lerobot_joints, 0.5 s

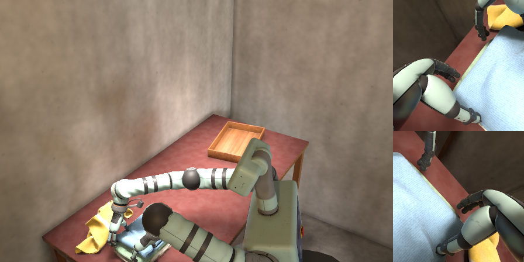R joints 88 24 -53 45 115 -88 -15, 643 -28 67, -8 -13 -99, 26 96 -14, 70, tips 12 -2 105, 18 81 105, 3 81 105. L joints 131 28 -123 103 103 -66 174, 522 20 66, 7 -29 -95, -65 -74 17, 71, tips 13 2 105, 18 -81 105, 3 -82 105. Torso joints 178. Base. Camera 66 888 1151, 23 -84 -50, -97 -25 -2
{"right_j1.pos": 88.0, "right_j2.pos": 23.9, "right_j3.pos": -52.9, "right_j4.pos": 45.5, "right_j5.pos": 114.6, "right_j6.pos": -87.7, "right_j7.pos": -14.9, "right_grip.pos": 87, "right_thumb_x.pos": 12.4, "right_thumb_y.pos": -1.9, "right_thumb_z.pos": 104.6, "right_index_x.pos": 17.8, "right_index_y.pos": 80.7, "right_index_z.pos": 105.3, "right_middle_x.pos": 2.9, "right_middle_y.pos": 81.0, "right_middle_z.pos": 104.7, "left_j1.pos": 131.1, "left_j2.pos": 27.9, "left_j3.pos": -122.9, "left_j4.pos": 103.2, "left_j5.pos": 102.6, "left_j6.pos": -66.4, "left_j7.pos": 173.5, "left_grip.pos": 88, "left_thumb_x.pos": 12.7, "left_thumb_y.pos": 1.9, "left_thumb_z.pos": 104.6, "left_index_x.pos": 17.6, "left_index_y.pos": -81.0, "left_index_z.pos": 105.4, "left_middle_x.pos": 3.2, "left_middle_y.pos": -82.1, "left_middle_z.pos": 105.0, "t1.pos": 178.1, "forward.pos": 0.0, "left.pos": 0.0, "turn_left.pos": 0.0}

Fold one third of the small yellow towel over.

{"right_j1.pos": 87.8, "right_j2.pos": 24.7, "right_j3.pos": -52.6, "right_j4.pos": 47.0, "right_j5.pos": 114.7, "right_j6.pos": -87.5, "right_j7.pos": -14.4, "right_grip.pos": 71, "right_thumb_x.pos": 12.5, "right_thumb_y.pos": 8.1, "right_thumb_z.pos": 104.6, "right_index_x.pos": 17.8, "right_index_y.pos": 75.7, "right_index_z.pos": 105.3, "right_middle_x.pos": 3.9, "right_middle_y.pos": 75.0, "right_middle_z.pos": 105.7, "left_j1.pos": 131.4, "left_j2.pos": 28.8, "left_j3.pos": -122.6, "left_j4.pos": 103.6, "left_j5.pos": 102.6, "left_j6.pos": -66.5, "left_j7.pos": 172.1, "left_grip.pos": 68, "left_thumb_x.pos": 12.7, "left_thumb_y.pos": -8.2, "left_thumb_z.pos": 104.6, "left_index_x.pos": 17.5, "left_index_y.pos": -70.1, "left_index_z.pos": 105.5, "left_middle_x.pos": 3.3, "left_middle_y.pos": -70.7, "left_middle_z.pos": 105.5, "t1.pos": 178.1, "forward.pos": 0.0, "left.pos": 0.1, "turn_left.pos": 0.0}
